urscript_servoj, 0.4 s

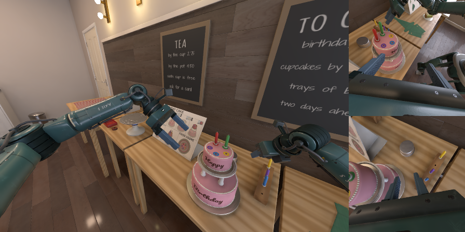R joints 50 46 -34 104 -127 86 23, 569 -264 224, 56 12 -82, 22 -98 0, 36. L joints 89 42 -72 91 -52 73 -50, 471 61 346, -12 -76 -64, -99 16 0, 110. Torso joints 392. Base. Camera 120 18 575, 90 17 -40, 19 -98 0
servoj([0.8811, 0.8056, -0.5991, 1.8191, -2.2238, 1.5041, 0.4022]) # right
rq_move(172) # right
servoj([1.5556, 0.7359, -1.2608, 1.5933, -0.9110, 1.2811, -0.8741]) # left
rq_move(0) # left
set_torso([0.392])
set_base([0.000, 0.000, 0.0000])

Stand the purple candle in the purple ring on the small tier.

servoj([0.7199, 0.9032, -0.5655, 1.7079, -2.2610, 1.2928, 0.3535]) # right
rq_move(165) # right
set_base([0.000, 0.000, -0.0002])
